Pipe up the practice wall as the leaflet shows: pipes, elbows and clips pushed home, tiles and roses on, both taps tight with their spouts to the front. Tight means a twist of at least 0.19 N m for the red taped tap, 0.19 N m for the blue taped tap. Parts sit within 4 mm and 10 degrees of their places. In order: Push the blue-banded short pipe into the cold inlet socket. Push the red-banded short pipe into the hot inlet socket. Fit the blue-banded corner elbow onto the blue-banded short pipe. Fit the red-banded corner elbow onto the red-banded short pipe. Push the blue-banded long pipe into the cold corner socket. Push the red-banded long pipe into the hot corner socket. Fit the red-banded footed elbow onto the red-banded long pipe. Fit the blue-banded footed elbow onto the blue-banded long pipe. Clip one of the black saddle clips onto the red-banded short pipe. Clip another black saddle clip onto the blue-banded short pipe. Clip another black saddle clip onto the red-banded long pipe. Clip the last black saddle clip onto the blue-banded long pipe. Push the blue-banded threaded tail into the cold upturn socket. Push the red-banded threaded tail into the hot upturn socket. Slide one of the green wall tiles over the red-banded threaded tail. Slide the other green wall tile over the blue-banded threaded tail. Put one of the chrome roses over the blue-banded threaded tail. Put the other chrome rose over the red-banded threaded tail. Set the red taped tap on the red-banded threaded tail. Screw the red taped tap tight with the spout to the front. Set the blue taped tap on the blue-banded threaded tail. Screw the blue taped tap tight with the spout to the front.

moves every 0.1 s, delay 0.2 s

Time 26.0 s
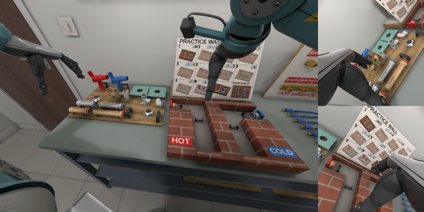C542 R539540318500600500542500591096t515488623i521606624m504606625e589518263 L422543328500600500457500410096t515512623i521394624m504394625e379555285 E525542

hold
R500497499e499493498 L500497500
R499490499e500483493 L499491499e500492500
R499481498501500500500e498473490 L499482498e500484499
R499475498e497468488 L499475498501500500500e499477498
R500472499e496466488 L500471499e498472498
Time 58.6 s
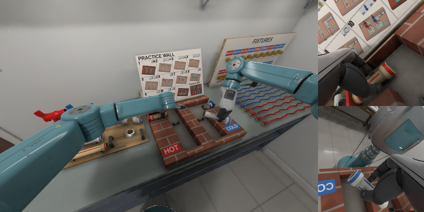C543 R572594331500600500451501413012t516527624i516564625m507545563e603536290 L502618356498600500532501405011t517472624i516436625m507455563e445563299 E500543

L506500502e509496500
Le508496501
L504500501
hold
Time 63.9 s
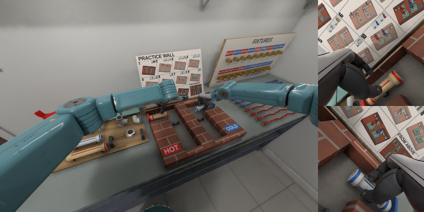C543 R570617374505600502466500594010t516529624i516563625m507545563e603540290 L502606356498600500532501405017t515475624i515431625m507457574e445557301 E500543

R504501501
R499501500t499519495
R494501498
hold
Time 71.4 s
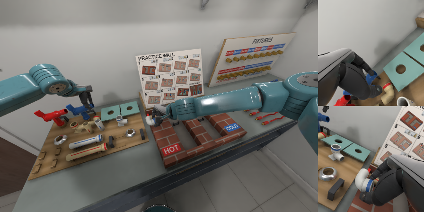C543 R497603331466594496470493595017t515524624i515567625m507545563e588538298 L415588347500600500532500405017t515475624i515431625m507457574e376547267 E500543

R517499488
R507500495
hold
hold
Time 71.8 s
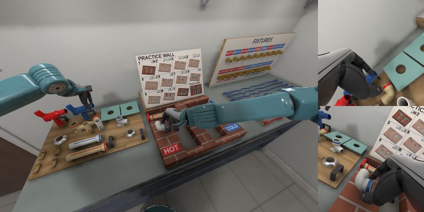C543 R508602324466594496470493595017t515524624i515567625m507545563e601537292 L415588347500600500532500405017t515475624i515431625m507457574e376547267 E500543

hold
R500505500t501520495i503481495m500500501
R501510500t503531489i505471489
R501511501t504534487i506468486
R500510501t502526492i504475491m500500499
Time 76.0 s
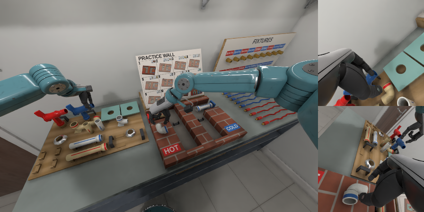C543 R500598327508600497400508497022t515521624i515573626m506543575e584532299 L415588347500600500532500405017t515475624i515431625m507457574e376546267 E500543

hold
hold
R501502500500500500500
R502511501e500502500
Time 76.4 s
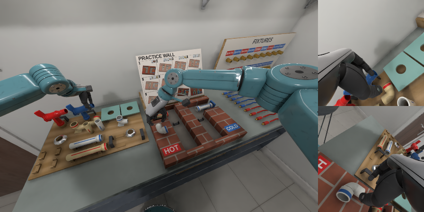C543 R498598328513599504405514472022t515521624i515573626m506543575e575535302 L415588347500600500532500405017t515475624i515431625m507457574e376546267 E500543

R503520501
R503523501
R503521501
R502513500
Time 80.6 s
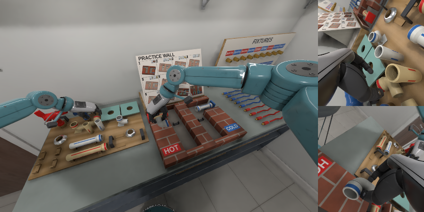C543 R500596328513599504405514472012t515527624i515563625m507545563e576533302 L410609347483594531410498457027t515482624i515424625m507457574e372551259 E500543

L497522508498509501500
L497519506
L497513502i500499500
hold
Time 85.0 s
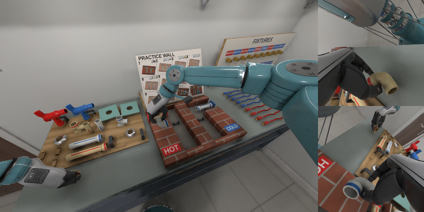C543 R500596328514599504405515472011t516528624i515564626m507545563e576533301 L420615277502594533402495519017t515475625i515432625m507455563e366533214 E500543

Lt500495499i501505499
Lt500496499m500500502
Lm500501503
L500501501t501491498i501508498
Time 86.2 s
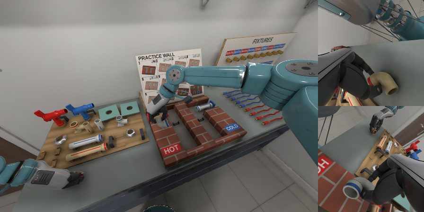C543 R500596328514599504405515472011t516528624i515564626m507545563e576533302 L420619278503594534402496519018t515476624i515431625m507456565e365535217 E500543

Lt500503500i500498500
Lt500506500i500494500m500501504
Li500494500m500501506
Lm499500506
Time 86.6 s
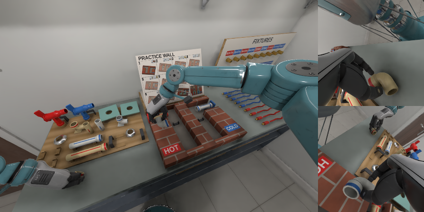C543 R500596328514599504405515472011t516528624i515564626m507545563e576533302 L420619278503594534402496519022t515479624i515428625m507456565e365535217 E500543

Lm499500505
hold
Lm500500502
hold
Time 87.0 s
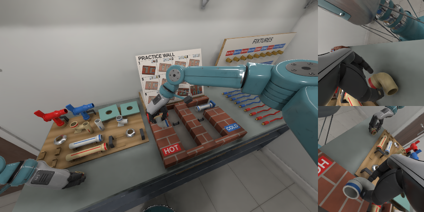C543 R500596328514599504405515472011t516528624i515564626m507545563e576533302 L420619278503594534402496519029t515483624i515423625m506457573e365535217 E500543

hold
L500495498
L500486495
L499481493
L500482493
L500487496
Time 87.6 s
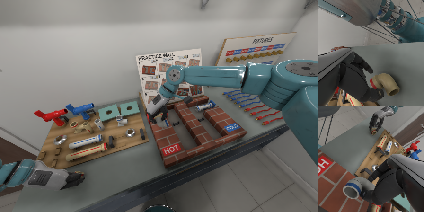C543 R500596328514599504405515472011t516528624i515564626m507545563e576533301 L420616277503594534402496519029t515483624i515423625m506456574e366533215 E500543

hold
hold
hold
R512502509500509503500
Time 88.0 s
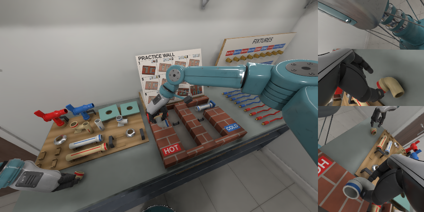C543 R500596328514599504405515472011t516528624i515564626m507545563e576533302 L420611275503594534402496519029t515483624i515423625m506456574e367531210 E500543

R526504519500519505500
R539505527499528507500e539503488
R545506532499533508500e542502484
R548506535499536509500e542504481
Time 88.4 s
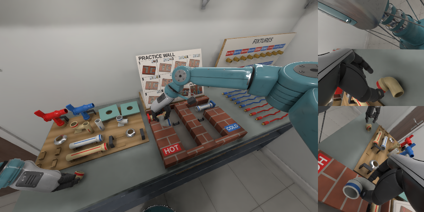C543 R505596332511599502402511485011t516528624i515564626m507545563e582534300 L420611275503594534402496519029t515483624i515423625m506456574e367531211 E500543

R549507535499536509500e536502481
R550508535500536509500
R550507534500536509500
R549508533500536509500
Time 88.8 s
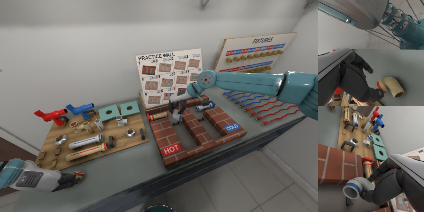C543 R524599346498600498406499535011t516528624i515564626m507545563e599535293 L420611275503594534402496519029t515483624i515423625m506456574e367531211 E500543

R548507533500535509500e514496489
R544506531500532508500
R537507526500528506500
R525511518500519504500
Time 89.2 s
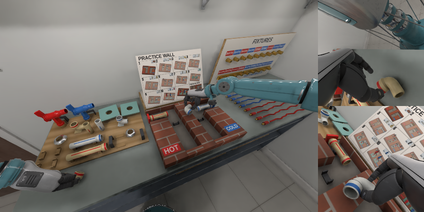C543 R545603361484599502438489578011t516528624i515564626m507545563e608535287 L420611275503594534402496519029t515483624i515423625m506456574e367531211 E500543

R513513510500510502500
R505509504
R501503501500501500500
hold
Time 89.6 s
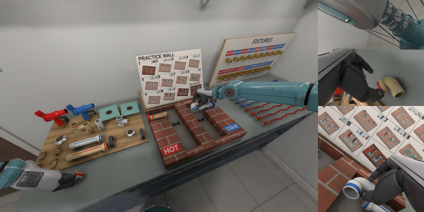C543 R556607369479597507464486592011t516528624i515564626m507545563e608535286 L420611275503594534402496519029t515483624i515423625m506456574e367531211 E500543

hold
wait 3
R499500500
hold
hold
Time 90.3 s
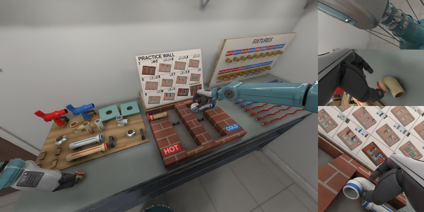C543 R556608369479597507465486593011t516528624i515564626m507545563e608535286 L420611275503594534402496519029t515483624i515423625m506456574e367531211 E500543

hold
R501510499502500501500e502510500
R501520499503500501500e503519499
R501523499503500501500
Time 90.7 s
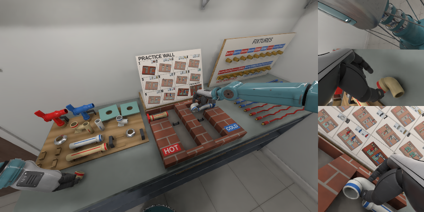C543 R556608369479597508465485592011t516528624i515564626m507545563e608535287 L420611275503594534402496519029t515483624i515423625m506456574e367531211 E500543

R501518500
R500512500
R501506501
R503503501
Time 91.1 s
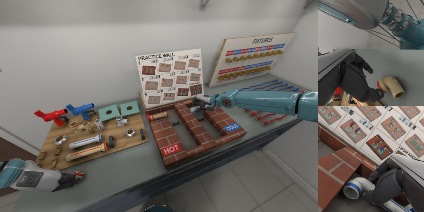C543 R556617369477597510465482592011t516528624i515564626m507545563e609541286 L420611275503594534402496519029t515483624i515423625m506456574e367531211 E500543

R505501501
R508500503
R509499504
R506500502
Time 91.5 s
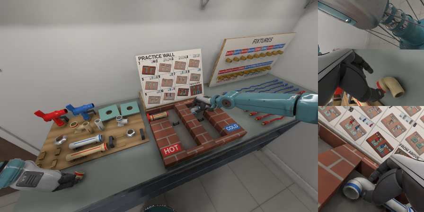C543 R558618369477597511465482592011t516528624i515564626m507545563e609543286 L420611275503594534402496519029t515483624i515423625m506456574e367531211 E500543

R502500501
hold
Rt499508498i501490497
Rt499507499i501492498
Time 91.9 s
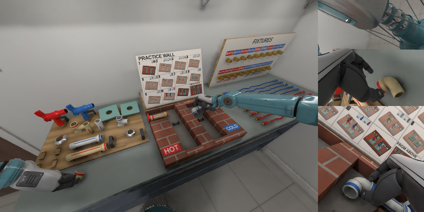C543 R560618370477597511465482592012t517527624i516564625m507545563e609545286 L420611275503594534402496519029t515483624i515423625m506456574e367531211 E500543

R500500500t499502500i500497500
R499500500t500500499i500501500
Rt500499500i500501500
R500498499t500498500i500502500
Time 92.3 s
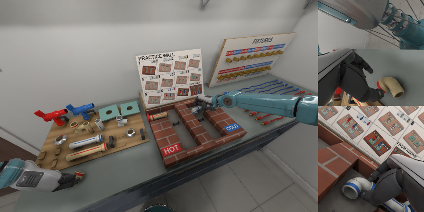C543 R560618370477597511465482592013t517526624i515564626m507545563e609545286 L420611275503594534402496519029t515483624i515423625m506456574e367531211 E500543

R500489499t500498500i500502500
R499479499498500500500t498500500i500496500m500499511
R490481496490501498500i500493500e493483506
R479489493484502497500t499500500e482483515
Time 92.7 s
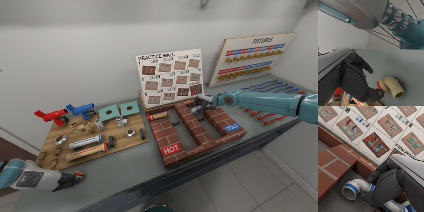C543 R560615370477597510465482592016t517524624i515566626m507544563e610543285 L420611275503594534402496519029t515483624i515423625m506456574e367531211 E500543

R473497491487501498500i501493499 L499500500
R475503491494500499500i501493500
R484512493498500499500i501494500
R494518498i501494499
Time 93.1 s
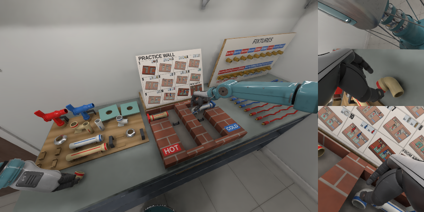C543 R551611366480598494466499594011t515524624i516558626m507543574e605537289 L420611275503594534402496519029t515483624i515423625m506456574e367531210 E500543

R501517501t500505499
R506511503t500509498i501493497m500500498
R509504504t500505500i500499500m500500501
R509501504t500503501m500500501
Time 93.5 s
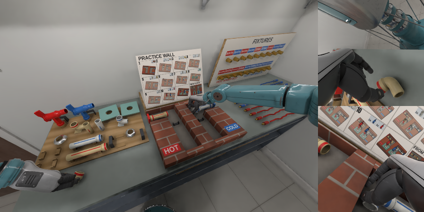C543 R549617365481598493467500594005t515527624i517551625m507544574e602539291 L420611275503594534402496519029t515483624i515423625m506456574e367531210 E500543

R507500505t499502501
R505501505t498504500
R505501505t497507500
R505501505
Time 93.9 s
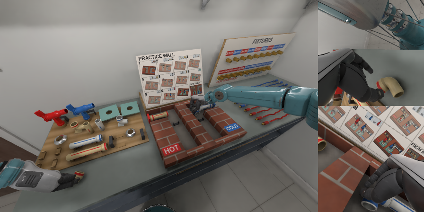C543 R552618367481598493466500594002t519530625i517551625m507544574e603542291 L420611275503594534402496519029t515483624i515423625m506456574e367531211 E500543

R504501504t495509499
Rt494508499
Rt494506498i500498499
Rt495510497i501494498m500500497
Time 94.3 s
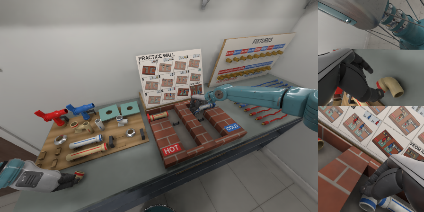C543 R552618368480598493467500594000t521534625i517551625m507544574e602543291 L420611275503594534402496519029t515483624i515423625m506456574e367531211 E500543

R502500502t495514495i502489496
R497500497m500500497
R493496494m500500497
R495485495m500500497e502486499
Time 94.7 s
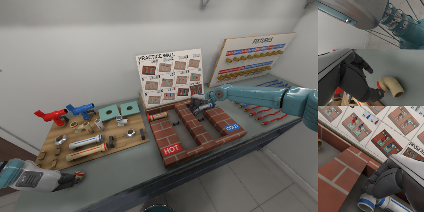C543 R552617368481598493467500594000t519540624i517550625m507544572e602543291 L420611275503594534402496519029t515483624i515423625m506456574e367531210 E500543

R499475498e504482497
R500472499t497506498i501494498m500499500e505484496
R500476499t497500500i500503500m500500503e504487496
R500486500t496495500i498511501m500500505
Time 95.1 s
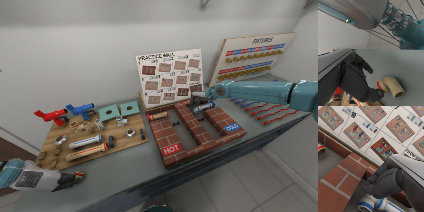C543 R551610367481598493467500594000t519540624i517550625m507544569e603537290 L420611275503594534402496519029t515483624i515423625m506456574e367531210 E500543

hold
R500500500i499506500
hold
R498500498500499501500t500497501i500501500 L500499501
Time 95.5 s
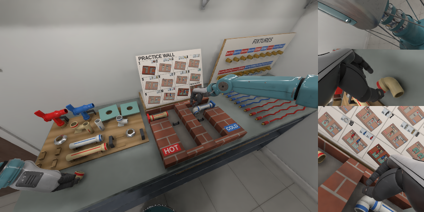C543 R551605367481598493467500594001t515536624i516559626m507543573e604534289 L420611275503594534402496519029t515483624i515423625m506456574e367531211 E500543

R488501491498495502500t500492501i499507500 L499491505498500500500
R477502482496490504500t500487500i499513500 L498484512495500501500
R465502473494485506500t501485500i500515500 L495481526491500501500
R458502466493482508500 L493481539486500501500
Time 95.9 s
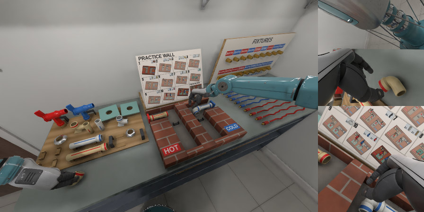C543 R547606364479597490462501592008t515530625i515563626m507543574e604535289 L419609276503595532402496519029t515483624i515423625m506456574e367531211 E500543

R453502464493481508500t500494500 L493480548483500501500
R453502463493480508500e490514507 L493480549483499502500
R453502463492480509500e486515509 L494484539487499502500
R453503463492480509500e482518510 L496489527491500501500
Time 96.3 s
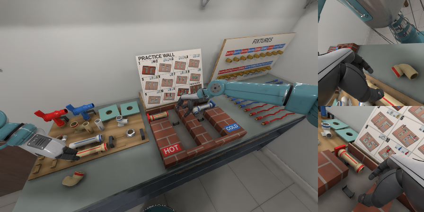C543 R529606349474593475439504579027t515518625i515576626m507543574e603540290 L417600292501599512402499520029t515483624i515423625m506456574e365538228 E500543

R453503463492480509500e479520510 L498494513495500501500
R453502463492480508500 L499498504
R453503462492481508500
R452503463492481508500
